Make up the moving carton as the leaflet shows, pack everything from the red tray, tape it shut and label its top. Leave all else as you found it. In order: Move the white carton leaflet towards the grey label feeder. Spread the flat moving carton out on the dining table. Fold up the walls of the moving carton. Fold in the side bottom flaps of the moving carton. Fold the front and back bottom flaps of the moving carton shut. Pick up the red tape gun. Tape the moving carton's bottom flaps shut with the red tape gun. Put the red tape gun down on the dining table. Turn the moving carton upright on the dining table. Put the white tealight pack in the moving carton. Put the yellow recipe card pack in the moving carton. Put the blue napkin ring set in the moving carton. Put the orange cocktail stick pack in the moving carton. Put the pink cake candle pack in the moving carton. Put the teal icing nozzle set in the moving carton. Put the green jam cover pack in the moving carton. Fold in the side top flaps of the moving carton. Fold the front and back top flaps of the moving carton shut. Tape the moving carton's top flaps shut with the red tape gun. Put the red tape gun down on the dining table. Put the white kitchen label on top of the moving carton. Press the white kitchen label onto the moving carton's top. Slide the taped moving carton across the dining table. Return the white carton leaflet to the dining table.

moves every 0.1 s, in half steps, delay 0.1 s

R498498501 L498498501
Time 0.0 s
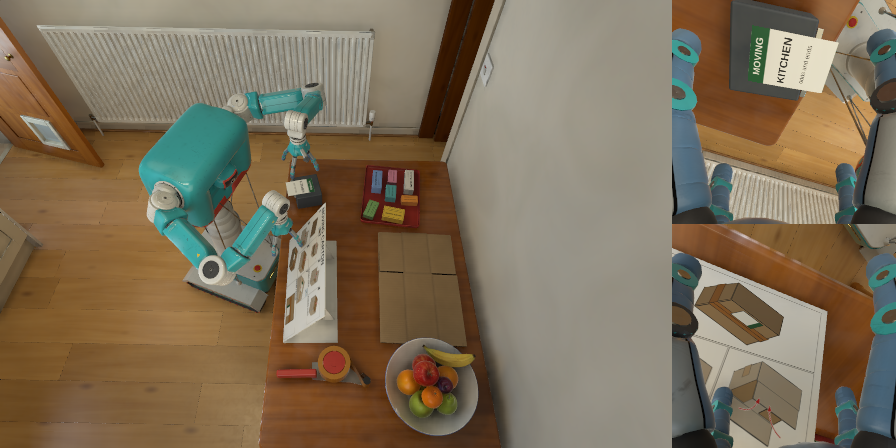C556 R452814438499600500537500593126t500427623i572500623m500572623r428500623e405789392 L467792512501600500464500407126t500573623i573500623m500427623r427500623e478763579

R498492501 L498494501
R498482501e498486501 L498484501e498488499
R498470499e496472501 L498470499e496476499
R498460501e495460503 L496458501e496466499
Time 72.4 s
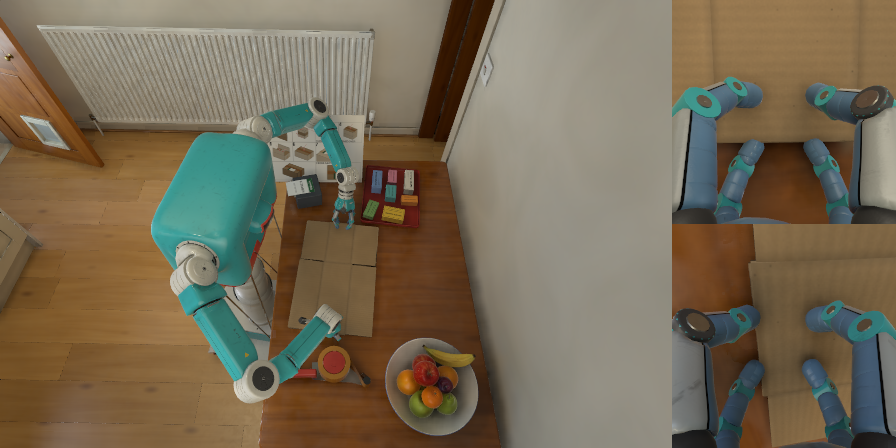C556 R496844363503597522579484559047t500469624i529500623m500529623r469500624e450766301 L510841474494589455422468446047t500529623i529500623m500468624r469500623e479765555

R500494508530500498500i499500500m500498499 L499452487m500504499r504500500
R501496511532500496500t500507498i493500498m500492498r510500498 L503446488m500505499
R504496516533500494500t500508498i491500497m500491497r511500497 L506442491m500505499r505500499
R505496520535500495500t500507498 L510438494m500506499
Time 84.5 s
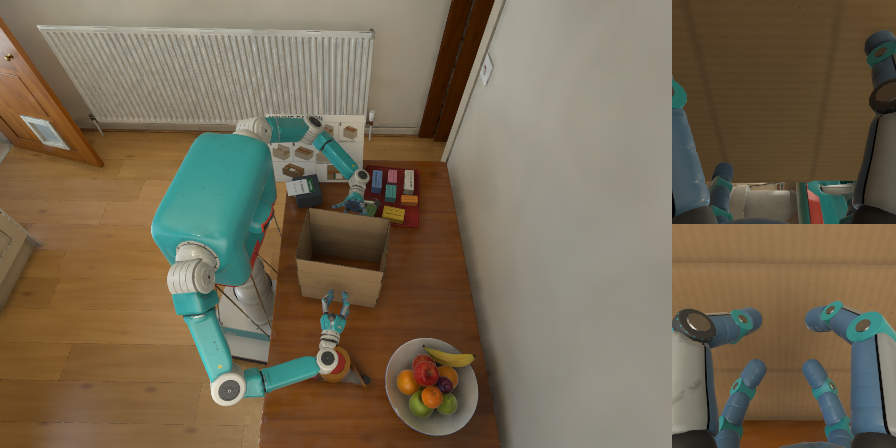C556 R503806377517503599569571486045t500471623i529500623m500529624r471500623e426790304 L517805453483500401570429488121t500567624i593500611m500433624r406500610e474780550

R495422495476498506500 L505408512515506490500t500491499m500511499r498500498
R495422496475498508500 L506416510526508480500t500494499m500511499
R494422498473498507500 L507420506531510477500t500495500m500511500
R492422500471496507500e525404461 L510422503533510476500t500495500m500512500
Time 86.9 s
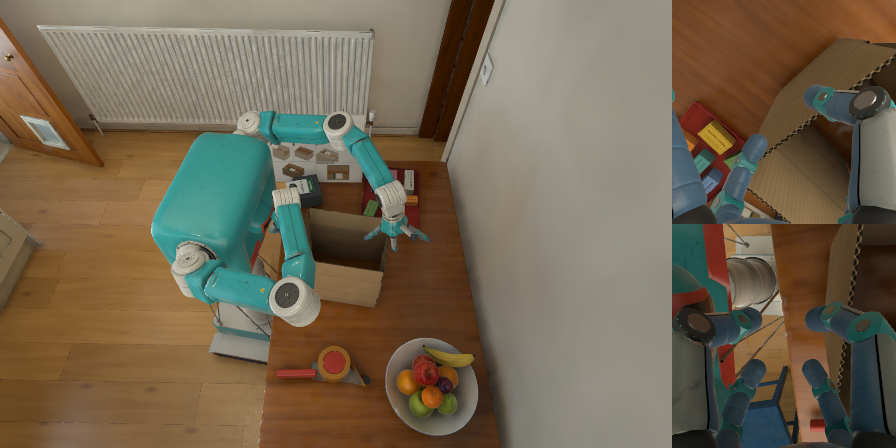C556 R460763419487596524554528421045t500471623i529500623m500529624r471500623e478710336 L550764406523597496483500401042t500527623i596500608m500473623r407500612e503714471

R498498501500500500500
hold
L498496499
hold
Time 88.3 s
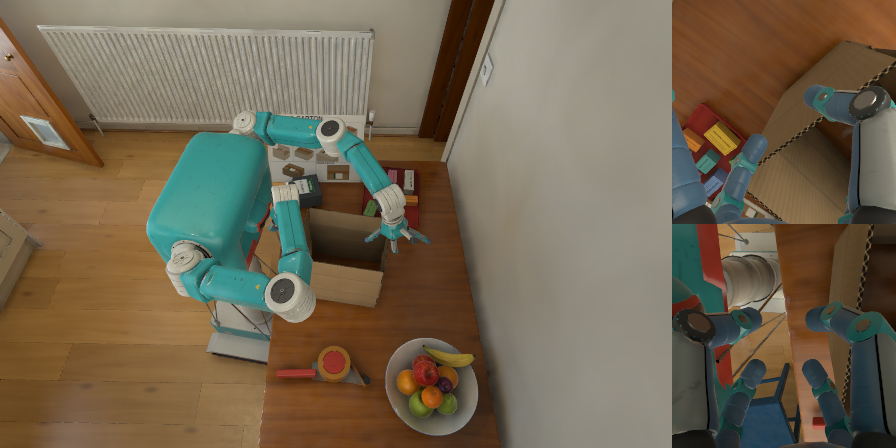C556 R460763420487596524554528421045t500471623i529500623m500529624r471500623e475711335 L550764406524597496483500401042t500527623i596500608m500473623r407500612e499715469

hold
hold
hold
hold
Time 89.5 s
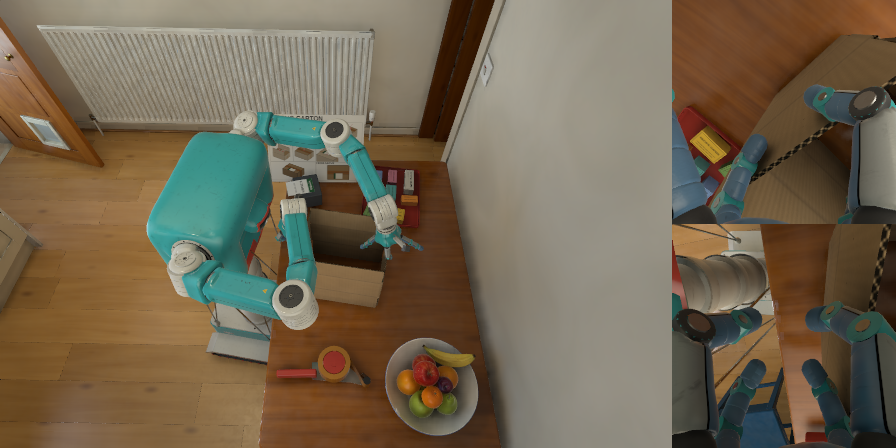C556 R465778419487596525554528421044t500471623i529500623m500529623r471500623e477720334 L546777407524597496483500401042t500527623i596500608m500473623r407500612e502720474

R549502488496500478500 L447512512503500513500
R551506489497500474500 L447520512503500513500
R551518489498500479500 L449528511502500515500
R547528488498500485500m500505500 L456534509502502515500
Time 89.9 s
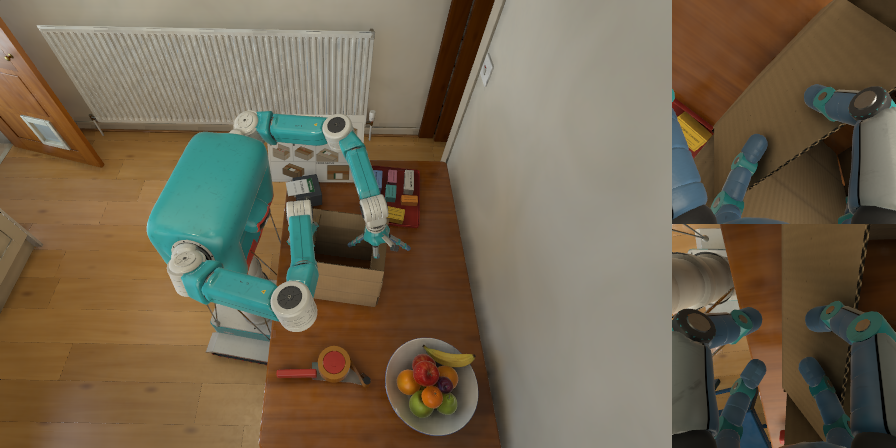C556 R477780416502597522558517420041t500471623i529500623m500525623r471500623e476719333 L535781410514599497484500401042t500528623i596500608m500473623r407500612e504720479

R540538490m500506500 L464540509503502513500
R534544491m500508501 L471546509504500516500m500499500
R521548493m500510502 L479550507504500516500
R512546493m500511503 L486550505503500513500
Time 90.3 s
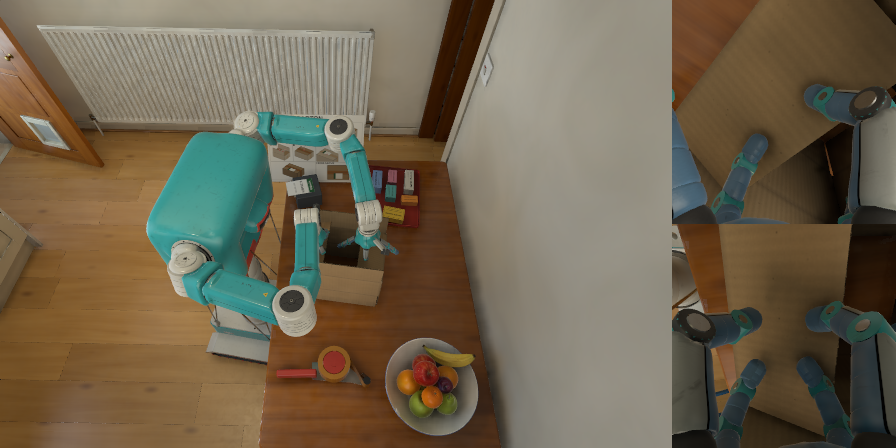C556 R486788414507597521558514420039t500471623i529500623m500523620r471500623e477725332 L528790411504600499483500401041t500528623i596500608m500473623r407500612e505726480

R504530495m500512504 L493532502502500509500
R501502498 L498506501t500500499
R501460498502500499500m500507502 L498474499m500498501
R503420497506500500500e486458482 L500448500498500499500
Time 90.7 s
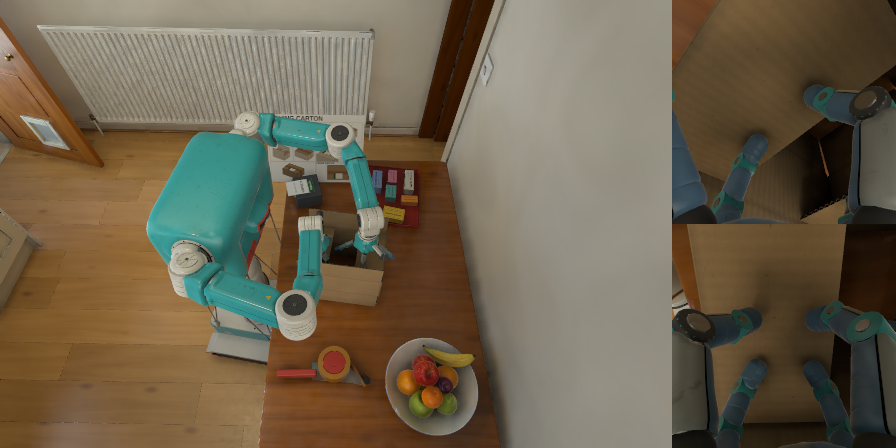C556 R487793413507598521558513420046t500471623i529500623m500531623r472500623e477728332 L527795412499600500483500401041t500528623i596500608m500473623r407500612e505729479

R502404494515500500500m500504501e477450471 L498434501494500500500t500500501m500497501
R503404488519500497500m500501501e469464454 L493432504489500501500t500500501
R508414469521498498500m500497500e461484440 L478442513489500501500
R515430446523498498500m500494499e447500419 L464454519489500501500t500496500m500504500
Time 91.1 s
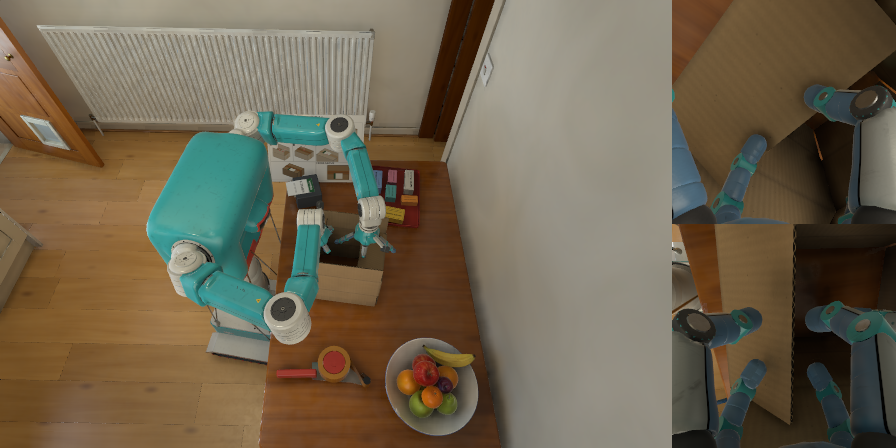C556 R488772411508594532559521422051t500471623i529500623m500535625r472500623e470718321 L526781412498600495483494402043t500528623i596500608m500471623r407500612e505721485

R519458424523500498500e435516410 L451474526489500501500t500488500m500513500
R521482408521500498500m500496499e425528409 L447494529489500501500t500488500
R522496404521500498500e421532418 L448518529489500503500t500495499m500506499
R524500405521498499500e419532426 L456536523489500503500t500490495i498500502m500516493r498500498
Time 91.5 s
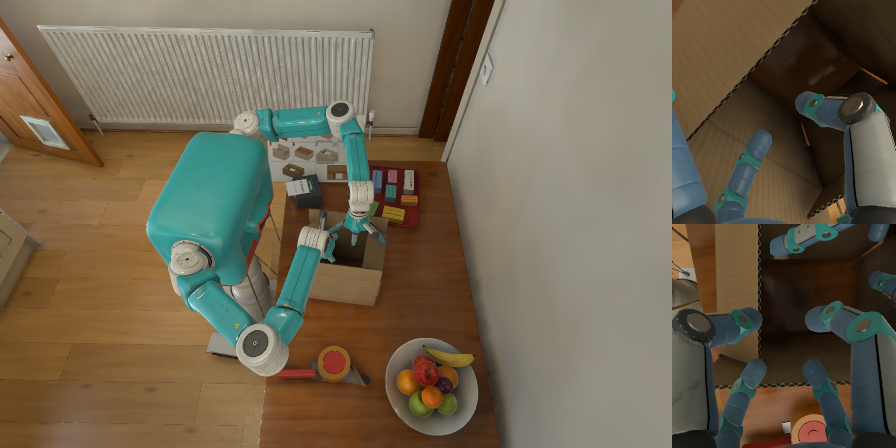C556 R492765397510588546559532426046t500471623i529500623m500530624r472500623e458721306 L517777417498599487483487402025t500518624i596500608m500480624r407500612e506719495

R527510408521498499500 L471550517491500502500t500497500i500500499m500504500r497500497
R528524419521500498500 L485558508493500502500t500492496i499500501m500512494r498500498
R530550452515500498500 L495562503496500501500t500484490i497500503m500523484r500500499
R528568487509500498500 L498562501t500479485i495500504m500529476r503500502
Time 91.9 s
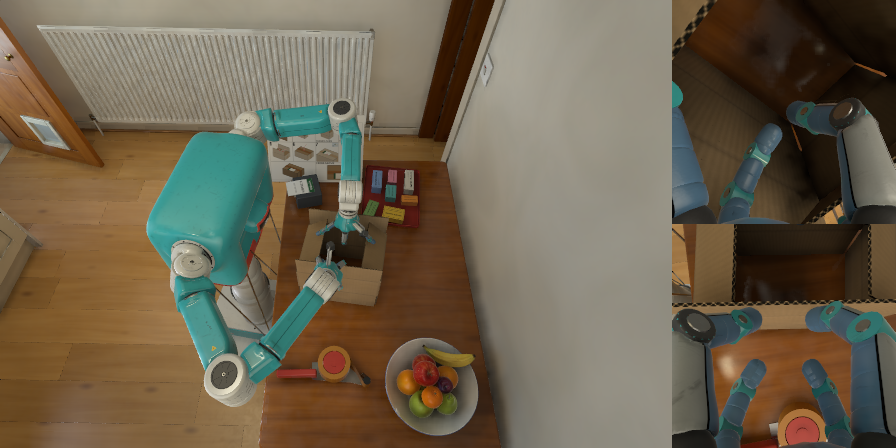C556 R499769376511578561560544433045t500471623i529500623m500529624r472500623e442731293 L510789421496598480484480403003t500509620i595500609m500492619r407500611e507727502

R518548503 L499558502t500488493i493500506m500517488r505500504
R504516501 L499550502500500500500t500494497i494500505m500508496r508500506
R498500499 L497548503t500500501m500499501r509500506
L498544501t500509504i505500496m500487507r492500493
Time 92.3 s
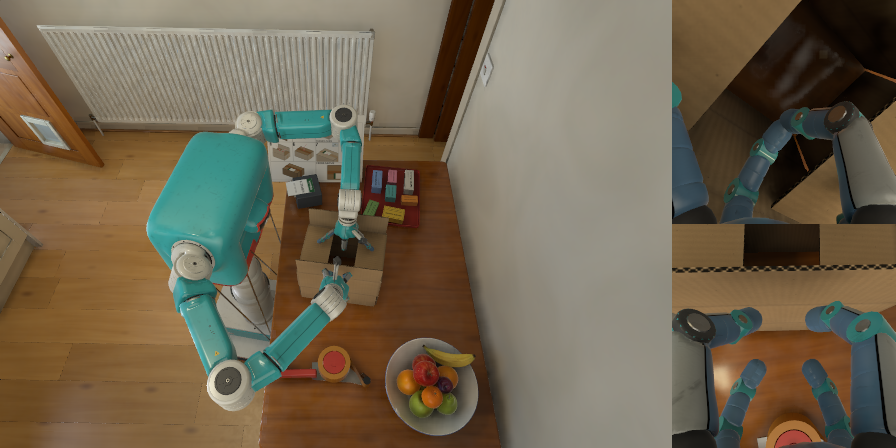C556 R502777375511577563561545435045t500471623i529500623m500529624r472500623e443735293 L510799421497598479483479404000t500506619i594500610m500498616r411500614e507731502

L499530502r490500492
Li501500499r491500492
L498506501i501500499r493500493
Lr495500495
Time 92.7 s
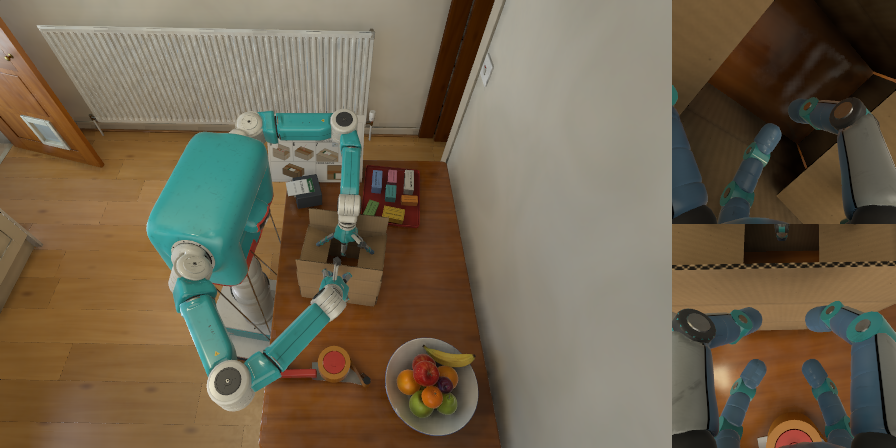C556 R502777375511577563560545435045t500471623i529500623m500529624r472500623e443735293 L510804421497598479483479404015t500514623i598500607m500486623r405500610e507734501

Lr495500495
Li501500499m500501500r497500497
R499496510 Lt500499500
R503496528
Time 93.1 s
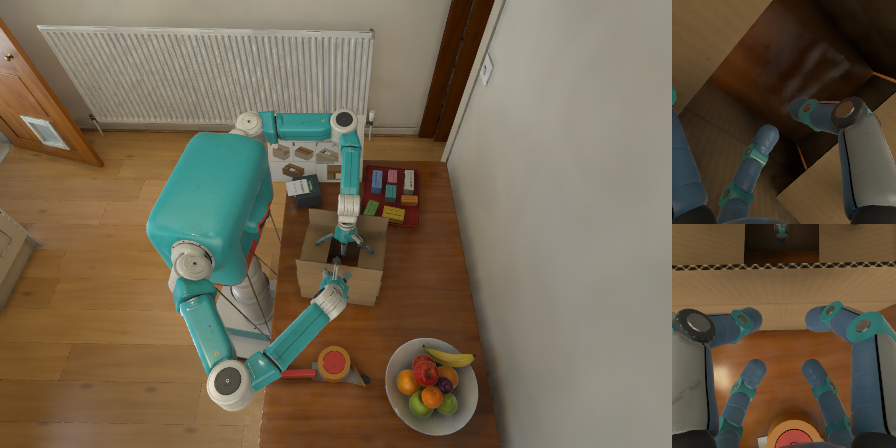C556 R502777375511577563560545434045t500471623i529500623m500529624r472500623e443735293 L510804421497598479483479404016t500515623i598500606m500485623r402500607e507734501

R505498536 Li499500500r497500497
R505498535498500501500
R504498530496500501500 Lr497500497
R503498528494500500500 Li499500501
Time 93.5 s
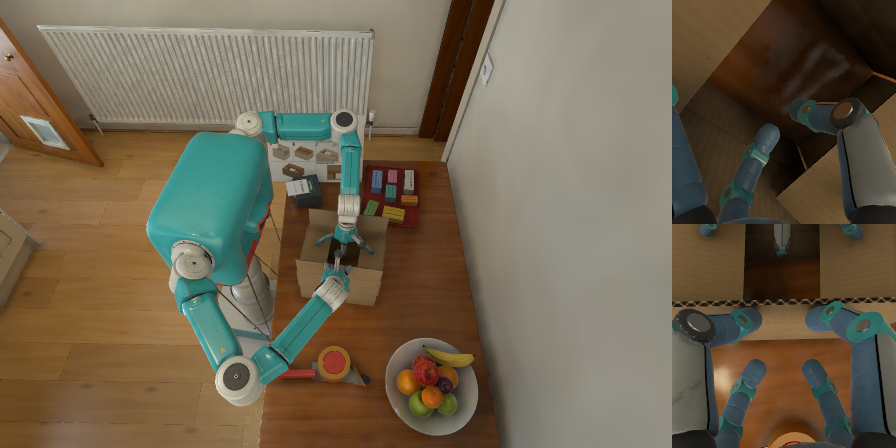C556 R503777383510578562560545434044t500471623i529500623m500529624r472500623e449736297 L510804421497598479483479404014t500514623i598500607m500486623r402500606e507734501

R503500528492500500500t500500501 Li498500501
R504502530491500502500t500499501 Li498500501r499500499
R504506530491500502500e531490525 Li498500501r499500500
R502510530492500500500e529488524 Li499500500
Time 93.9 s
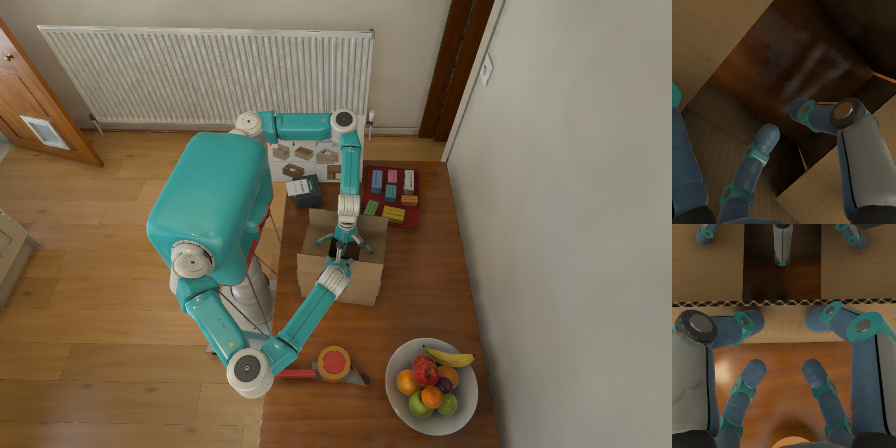C556 R504778388509581558560542432042t500473622i528500623m500529624r472500623e455734302 L510804421497598479483479404014t500514623i597500608m500486623r401500606e507734502

R503514528492500500500t500497502i501500500e527494524 Li499500500r501500501
R503518528491500502500t500496502e526500526 Li499500499r503500503
R501522525489500501500e525504523 Li500500499
R501526521489502503500t500495502 Li500500498r502500502
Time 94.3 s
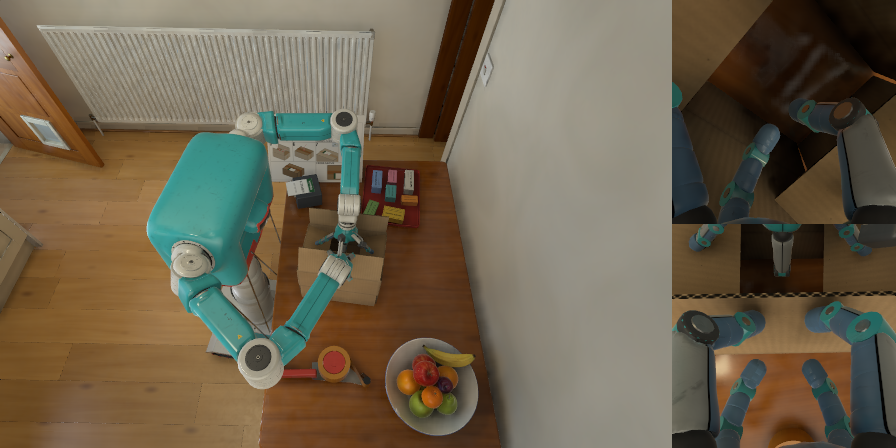C556 R505781393509584553560538430042t500473623i529500623m500529624r472500623e461733306 L510804421497598479483479404014t500514623i597500608m500486623r402500607e507734502

R500524516491502502500 Li501500497
R500514508496500501500t500495501 Li502500497
Li502500497
Li501500497r503500502
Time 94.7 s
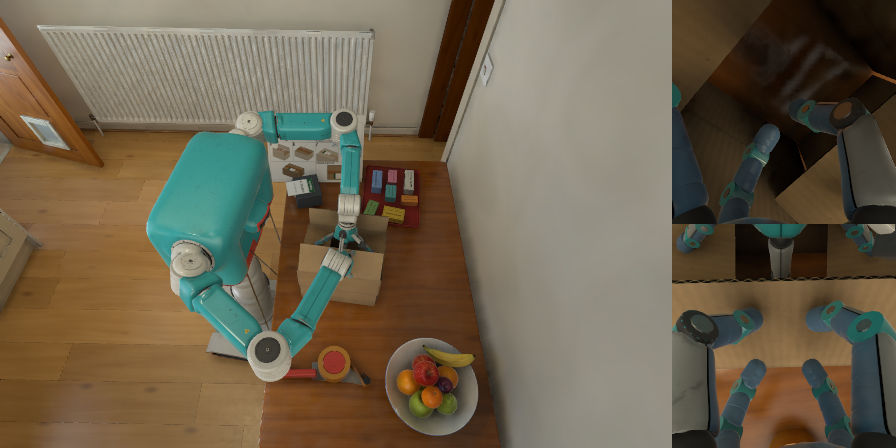C556 R506784396508587549559536428045t500471624i529500623m500529624r472500623e463734309 L510804421497598479483479404014t500514623i598500607m500486623r402500607e507734502

Li502500496
R496504505 L499504502i502500496
R498504508 L499504504i503500496
R497502503t500497501 L500494506502500507500i503500495r503500503
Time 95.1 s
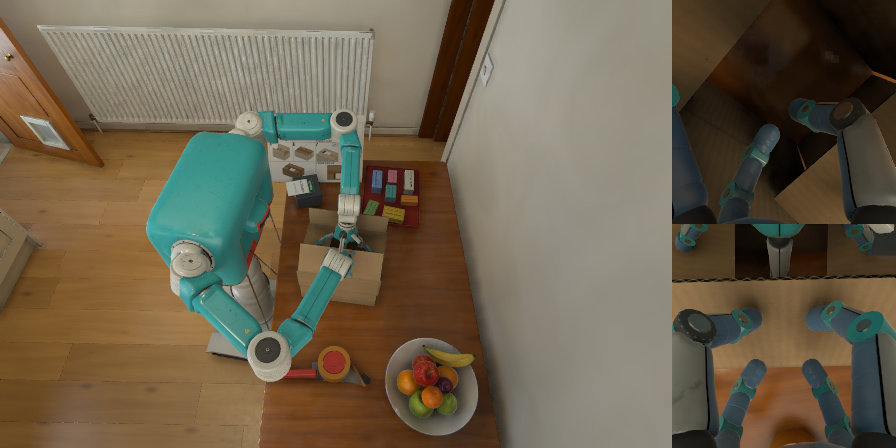C556 R506784396508587549559536428045t500471623i529500623m500529624r472500623e463734309 L510804421496598479483479404014t500514623i598500606m500486623r402500607e507734502

R496500493502500499500 L503480503504500522500i504500495r503500503
R495498488t500498501 L506468500506500533500i504500494r501500501
L507462498507500535500i504500493r502500502
L509462498507500537500i504500493r501500501
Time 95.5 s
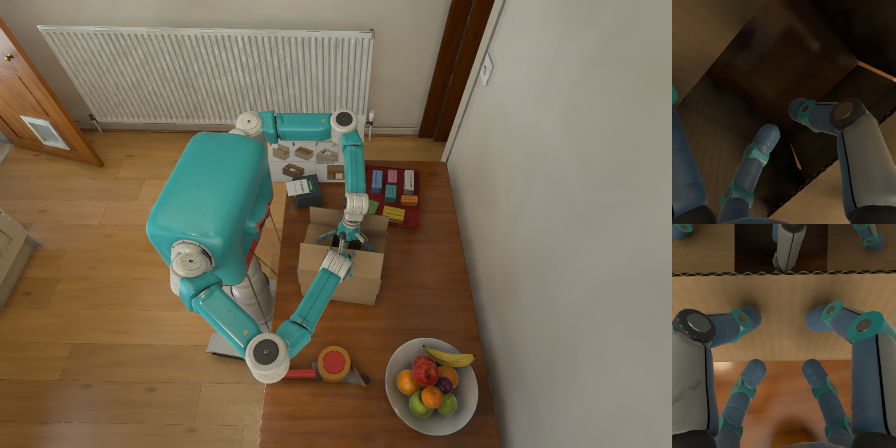C556 R505784395509586551559536428046t500470624i529500623m500529624r472500623e462734307 L511800422480596482487480403014t500514623i600500605m500486623r405500609e508735500

Rt500501500 L509462498507502537500i504500494r499500500
Rt500502499 L509464496507502537500i503500495
L512464495507500537500i503500495
L516464496504500538500i502500496
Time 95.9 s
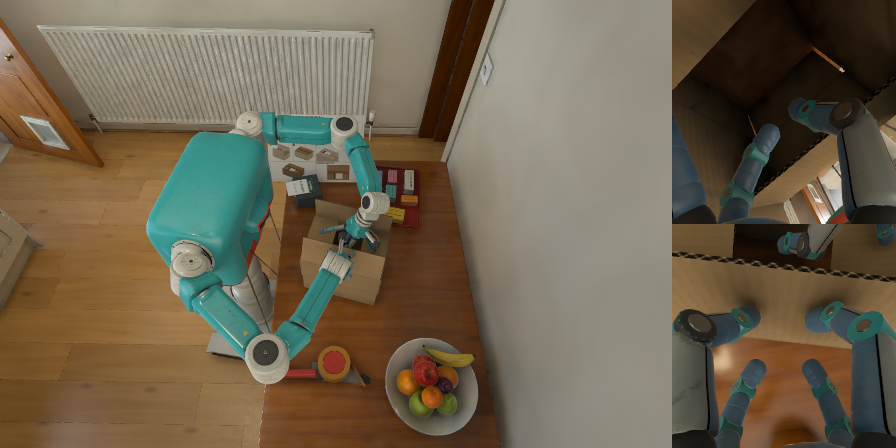C556 R505784395509586550559536428045t500470624i528500623m500529624r472500623e462734307 L512792421456589487493482402014t500514623i601500603m500486623r404500609e507737493

L518464496504502538500i502500496r499500499
R500504506498500499500 L511474497504502530500i502500496
R500510515494500500500 L503486497i502500496r498500498
R501516521493500502500i502500501 Li502500496
